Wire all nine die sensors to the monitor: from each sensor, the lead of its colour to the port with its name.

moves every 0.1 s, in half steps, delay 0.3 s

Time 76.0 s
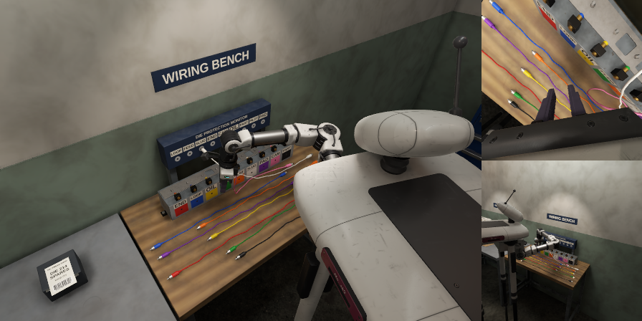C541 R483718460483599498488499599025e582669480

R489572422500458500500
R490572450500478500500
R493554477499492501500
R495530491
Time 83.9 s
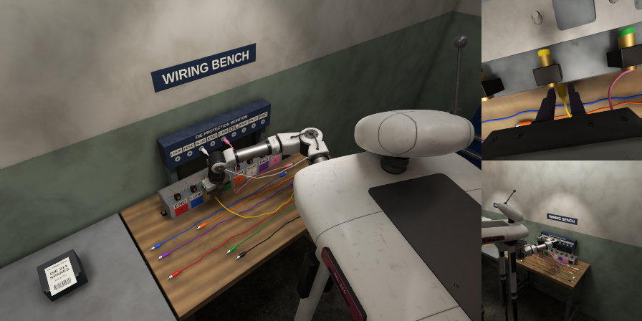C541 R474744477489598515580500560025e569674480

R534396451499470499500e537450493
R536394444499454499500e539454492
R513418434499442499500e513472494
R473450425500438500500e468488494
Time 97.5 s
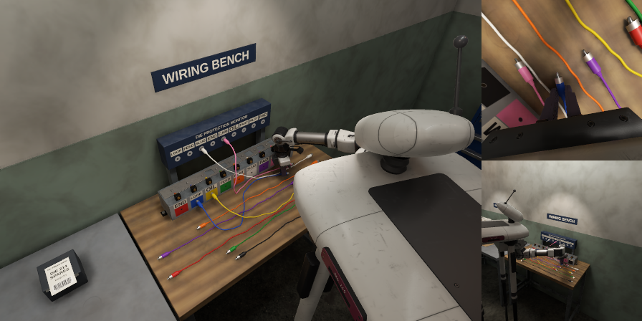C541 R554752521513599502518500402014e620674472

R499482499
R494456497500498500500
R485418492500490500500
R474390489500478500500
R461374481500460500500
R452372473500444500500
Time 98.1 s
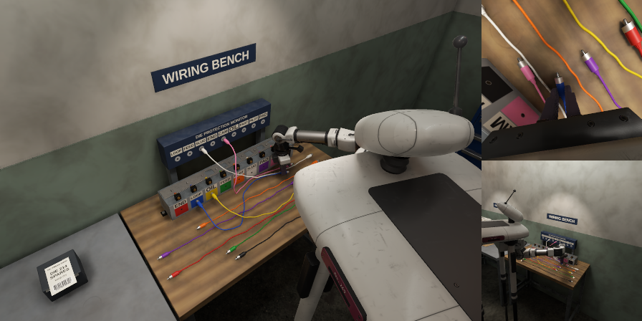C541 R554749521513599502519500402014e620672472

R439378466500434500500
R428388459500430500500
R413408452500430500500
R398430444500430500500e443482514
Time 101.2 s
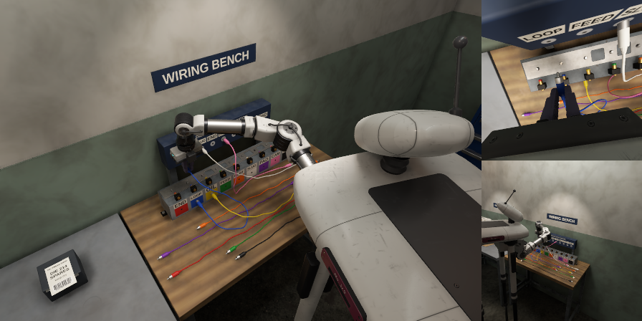C541 R450703475492599510580500560013e544658469

R470500538
R476500530
R482500522
R486498518
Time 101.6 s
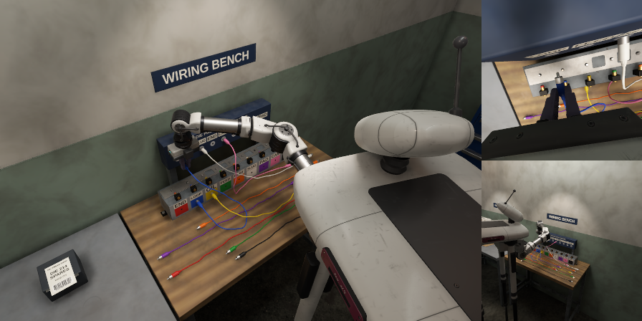C541 R446703480493599510580500560013e539659467

R488500519
R485500522
R482500525
R482500525
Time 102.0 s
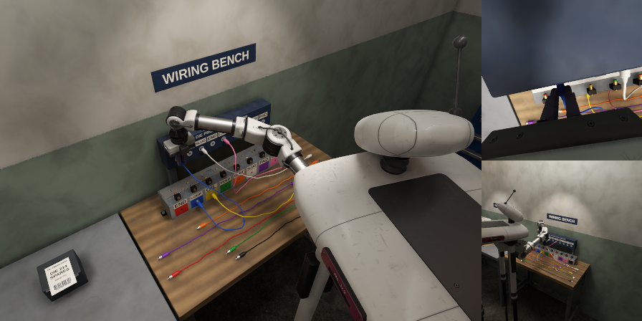C541 R442702485493599510580500560014e534660464

R486502521
R492500512507500507500
R500500503
R501500501
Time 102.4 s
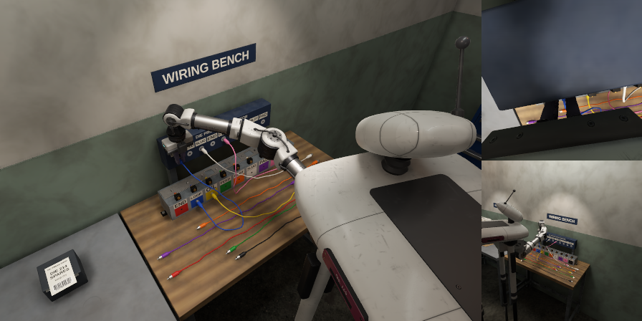C541 R441702487495600508580499560014e529661461

hold
hold
R500498503500500500511
hold
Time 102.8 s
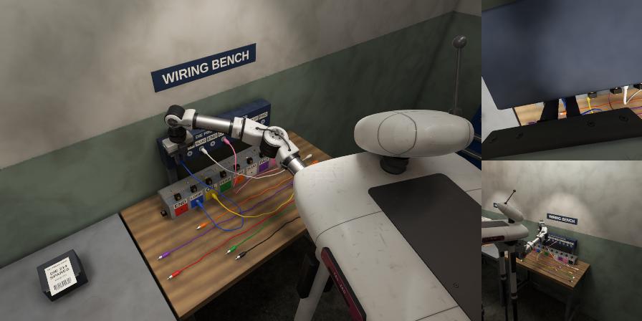C541 R440703487492599510580500560013e532661463

hold
hold
R501498499
R510484496
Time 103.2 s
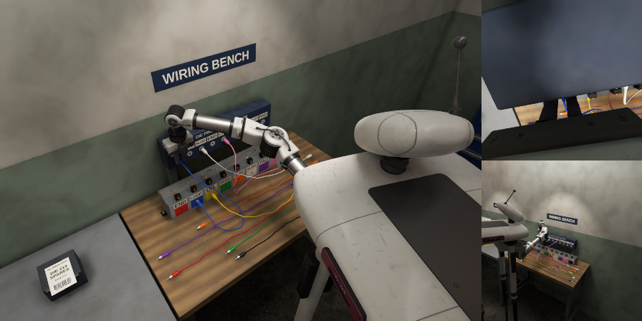C541 R440702488492599510580500560023e532661463

R526468496
R562456506500504500500
R598456519500510500500
R624470539500520500500e618482547
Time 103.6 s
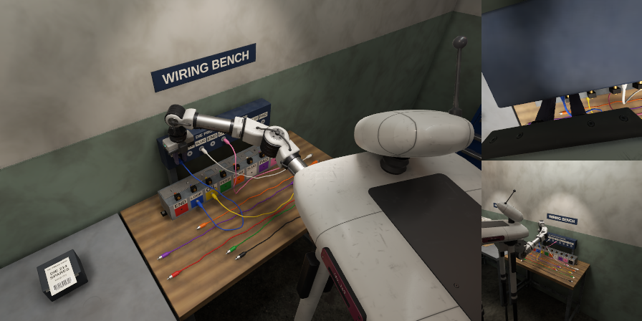C541 R441701487492599510580500560024e533660464

R631486549500530500500
R632502556500538500500
R630508558500542500500
R629514559500544500500
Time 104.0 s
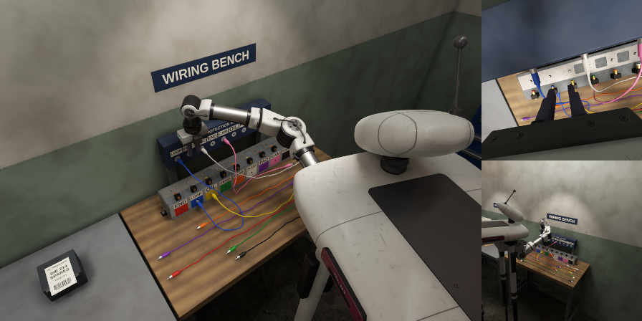C541 R459693491492599511584500554024e550655471

R627518561501544499500
R627524561501544499500
R627526561500546500500
R626530559500546500500
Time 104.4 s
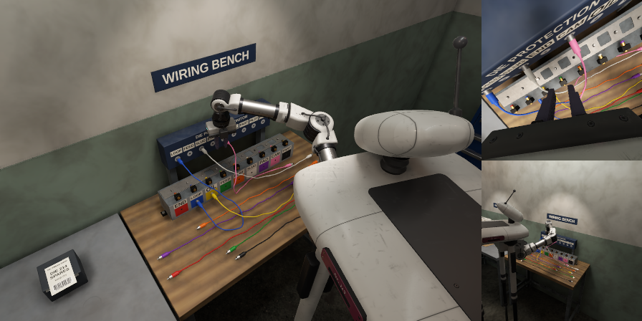C541 R485694503495599514596501528024e575654476

R623534559501544499500
R622540557500544497500e578520489
R622544557499544499500
R620548559500544500500
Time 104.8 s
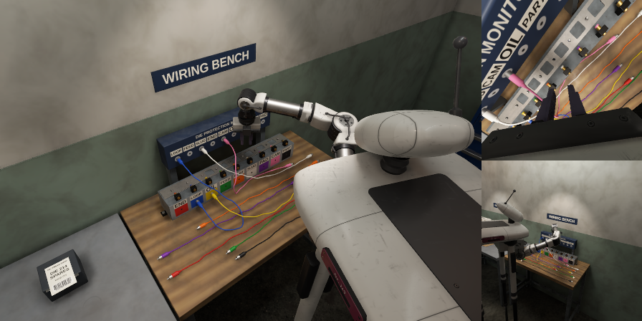C541 R512700515500599515600501496024e596654475

R619548557501544499500
R617552556501544499500
R617554556501544499500
R615560556501544499500
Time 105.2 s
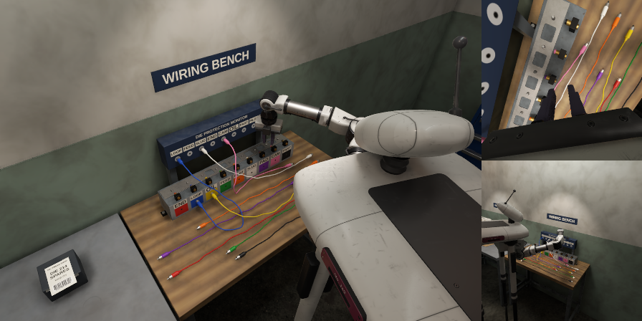C541 R540710529506599514592500461024e614659472

R613562554501544499500
R610568554501538499500
R603572552501530499500
R587572543501518499500
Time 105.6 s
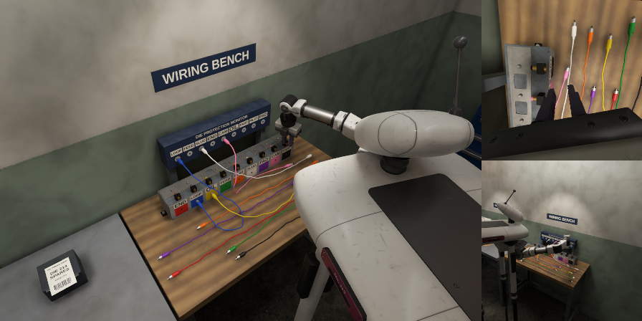C541 R562720539510599513578500437024e621663469

R565566533501508499500
R536548519
R515528508
R503510503
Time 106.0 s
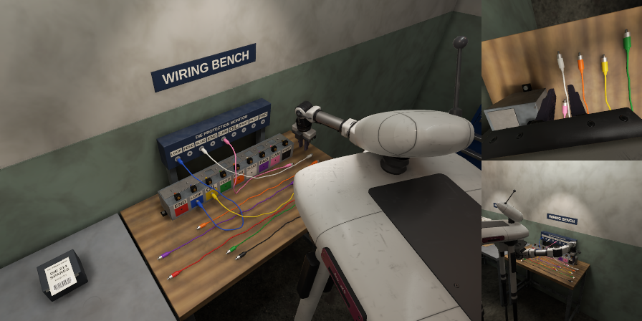C541 R583735549513599511562500422024e626671469

hold
hold
hold
hold
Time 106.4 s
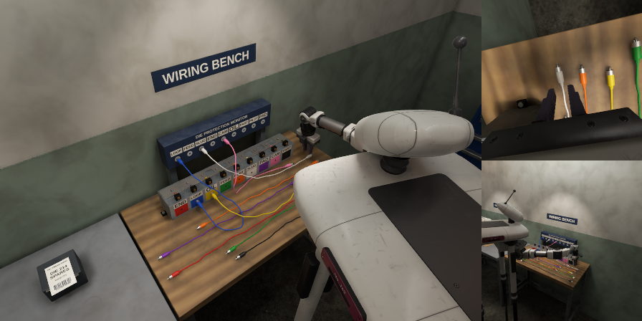C541 R588742551514598511562500421024e627675469

R508518506
R516536512
R518544514500498500500
R511538509
R505530506
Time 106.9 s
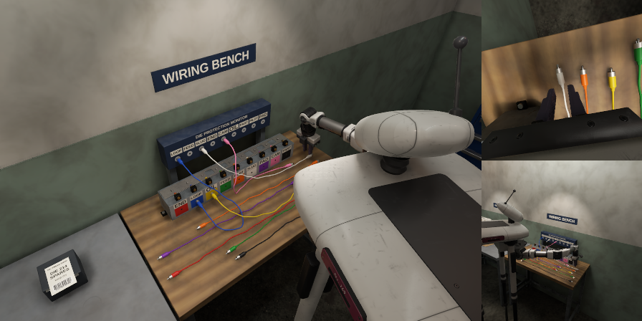C541 R589744552514598511562500421024e627676469

R503522503
R501512501
R500506500
R500502500
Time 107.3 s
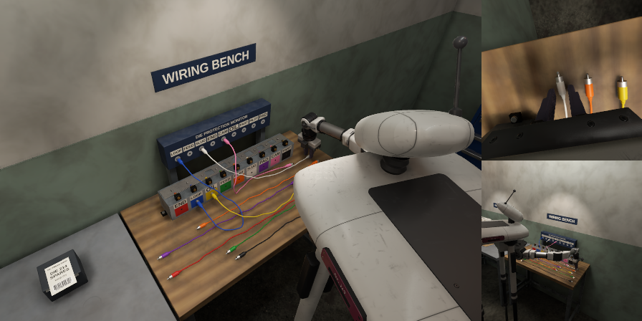C541 R591751554514598511562500422024e627680470

hold
R500500500500500500476
hold
R500502500
hold
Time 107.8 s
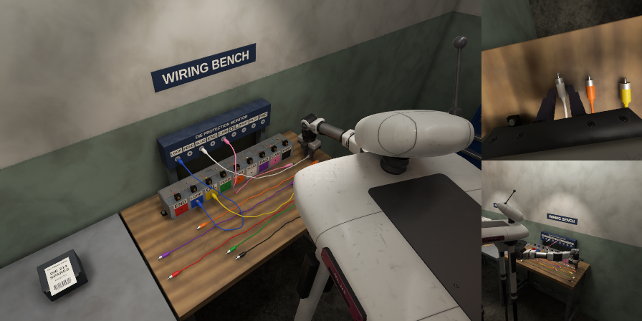C541 R591753554514598511562500422024e626681470

hold
hold
hold
hold
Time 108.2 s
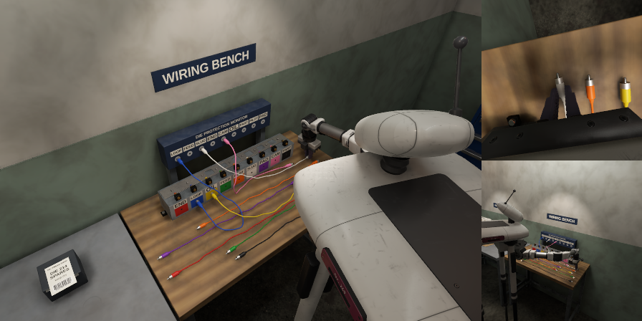C541 R591753554514598511562500422013e626681470

R497484497
R489464491
R470436470500492500500
R450420448500480500500
R434418430500462500500e525456477
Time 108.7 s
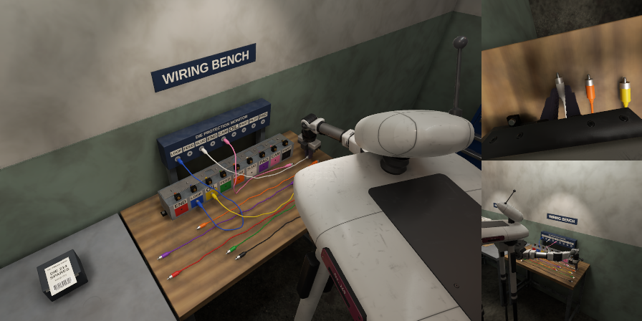C541 R591752554514598511562500422013e627681470

R422428419499448501500
R417438413499440501500
R413444409497436500500
R412450405497436500500
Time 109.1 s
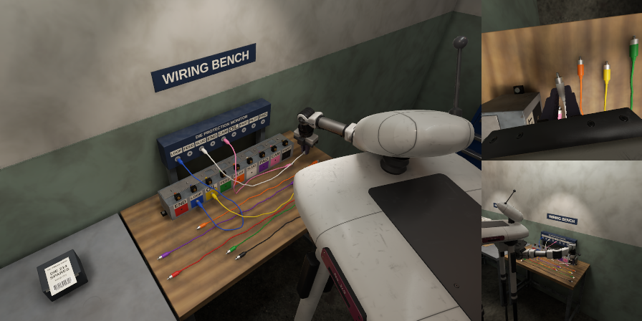C541 R582737545512598514573500431013e630672466

R410456406499436501500
R410460406500436500500
R407466403500436500500
R408476400499438501500
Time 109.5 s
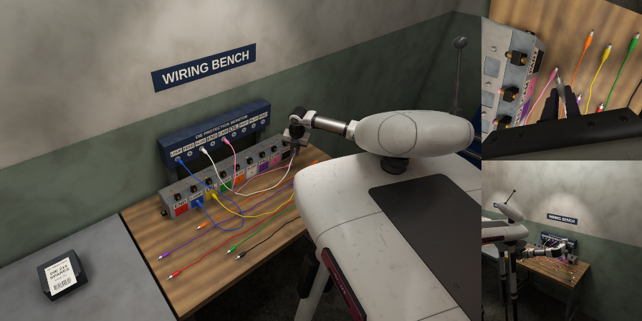C541 R564725527506598517595500469013e633665463

R412490402499438501500
R425516414499442501500
R443548430499448501500
R467586460499454501500
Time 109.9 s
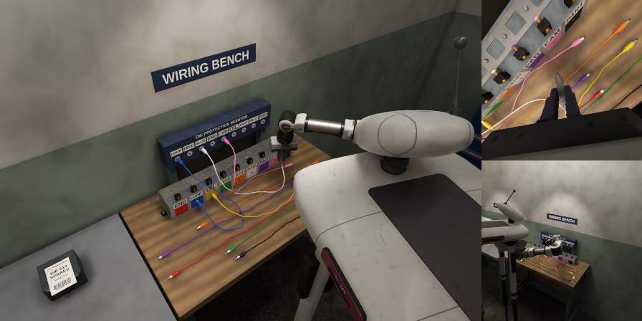C541 R545718507498598518599500513013e630661463

R483608491500460500500
R482600519500474500500e486564521
R473574533500488500500
R476542530
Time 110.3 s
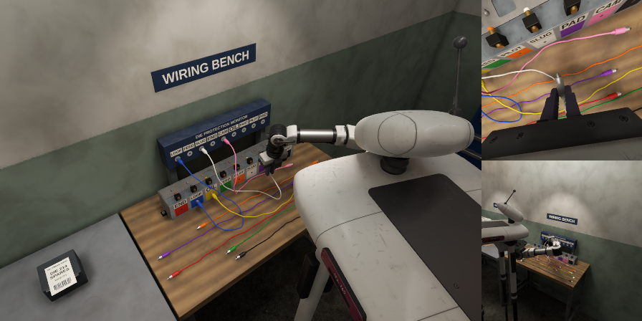C541 R533727493491598515587500549013e627667467

R486518521
R495504510
hold
hold
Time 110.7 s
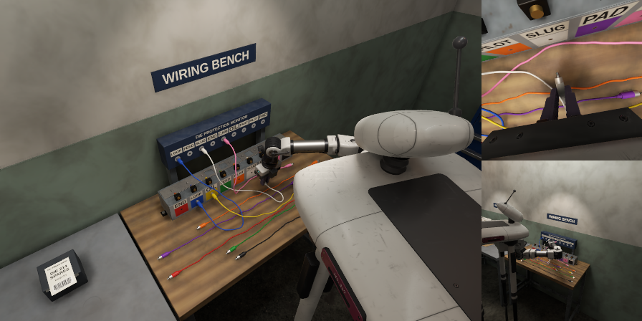C541 R529744498490599514580500560013e622677472

R491500517
R480500534501500501500
R474502540
R475502536
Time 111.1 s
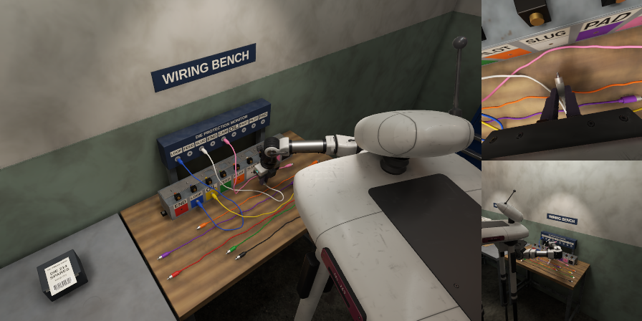C541 R528744499490598514580500559013e622677472

R480500529
R483498523
R485498519
R485500519
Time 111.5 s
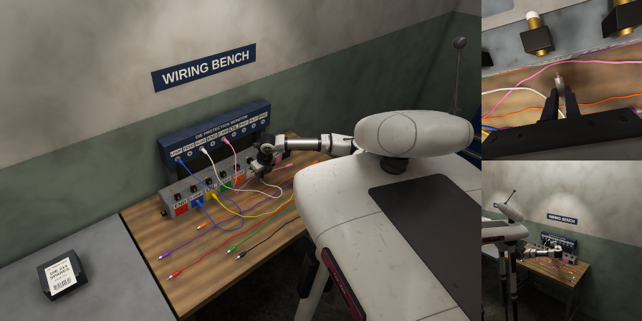C541 R523745506489598514580500560013e616678474

R485500522
R486500526
R486500526
hold
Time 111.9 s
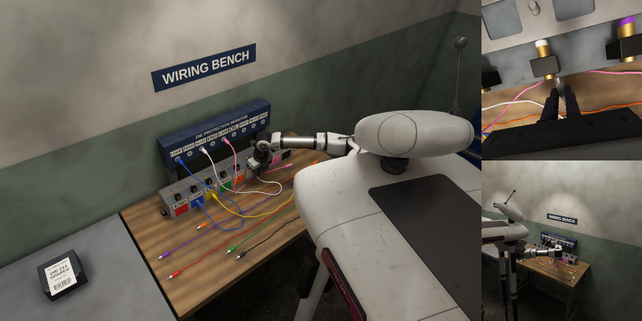C541 R520744510490598514580500560014e612678476

R495498512
R501498504
R503498503
R503498503
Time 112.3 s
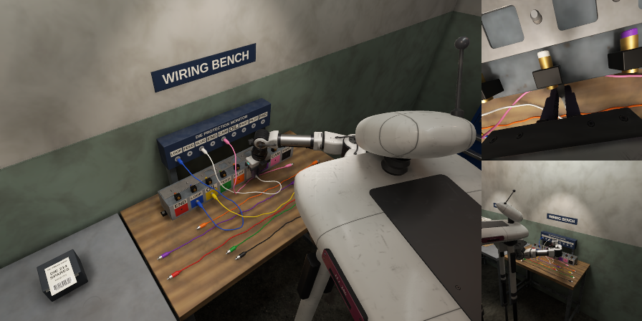C541 R519745511491599511580500560014e610679477

R503498503
hold
R503498503501500501511
hold
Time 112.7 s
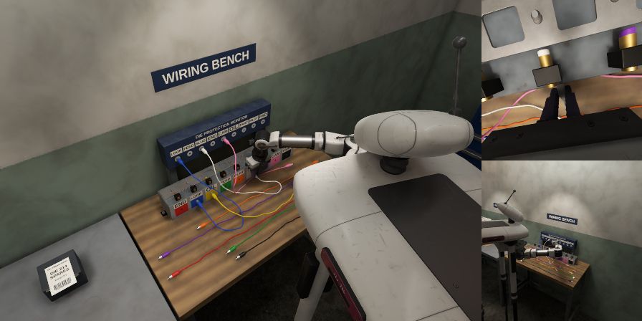C541 R519745511489598514580500560013e611679477

hold
hold
hold
hold
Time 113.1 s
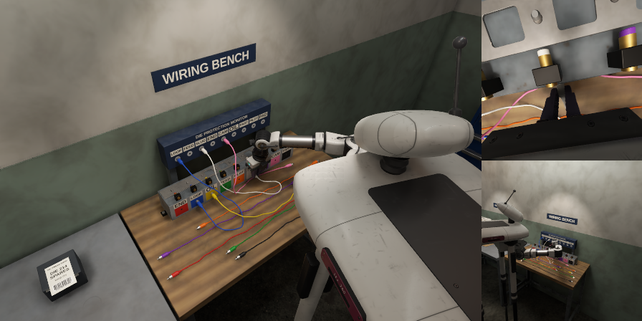C541 R519745511489598514580501560014e612679476

R501498499
R505482493
R511460485500502500500
R523428471501508499500
R535404458500518500500
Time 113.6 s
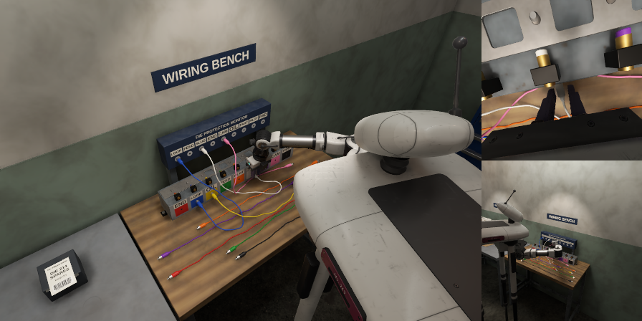C541 R520744511489598514580500560024e612679476

R545394451499536499500
R553404455499550499500
R574432484499558499500
R597466518499562499500
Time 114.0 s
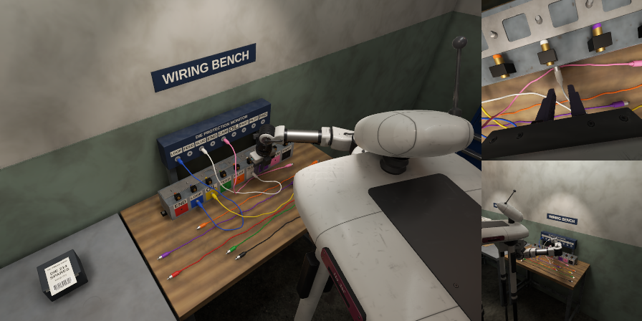C541 R524731506490598516584500555024e617671473

R612496550497566500500e557496462
R615516568500568500500
R614530575500568500500
R611536578499568499500
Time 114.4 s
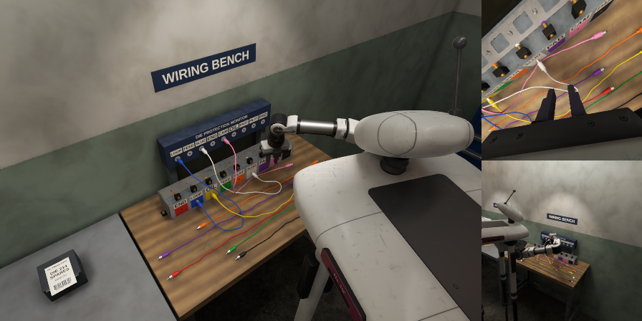C541 R539716502497598518598500519024e627660465

R608542581499568499500
R606546579500568500500
R603552579500566500500
R598558576500560500500
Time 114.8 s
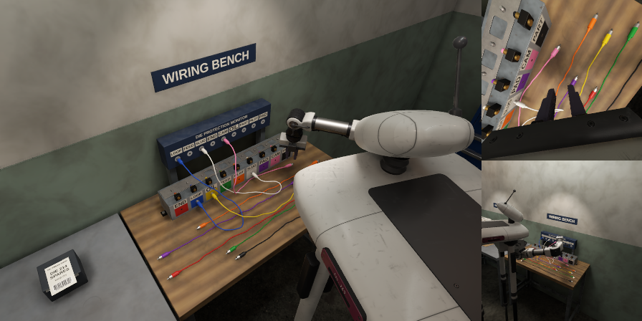C541 R562721517505598517596500471024e636662459

R580562562501540499500
R558560547501520499500
R533544527
R514528512
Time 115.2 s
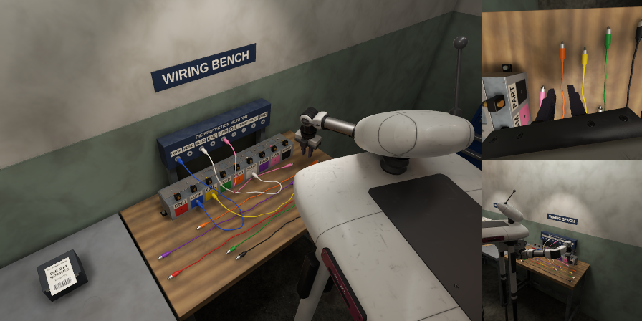C541 R584732533511599512572500430024e638667459

R503512503
hold
hold
R500500500
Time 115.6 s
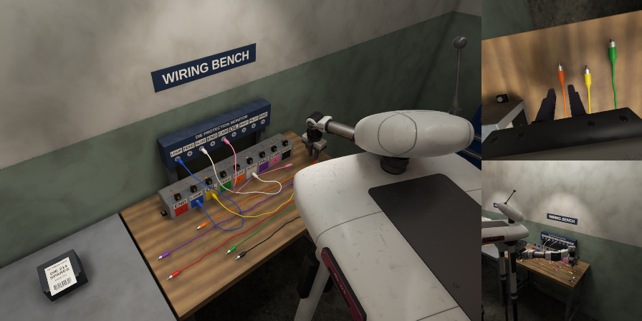C541 R593741539513599511565500424024e638672460

hold
R506508503500504500500
R514524509500508500500
R518540514500512500500
R514550512500512500500
